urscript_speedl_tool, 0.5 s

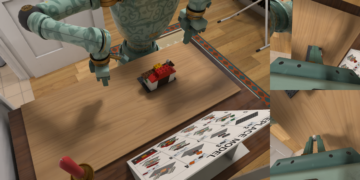R -119 590 452, -1 100 0, 16 0 -99, 14. L 223 521 620, -1 100 -1, 50 -1 -86, 0. Base. Camera 1470, 0 82 57, 100 0 0

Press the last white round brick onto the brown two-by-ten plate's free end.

speedl(in_tool([0.224, -0.037, -0.059, 0.00, -0.01, -0.44]), a=5) # right
rq_move(254) # right
speedl(in_tool([0.131, -0.013, 0.019, 0.00, 0.00, 0.00]), a=5) # left
rq_move(254) # left
set_base([0.000, 0.000, 0.000])
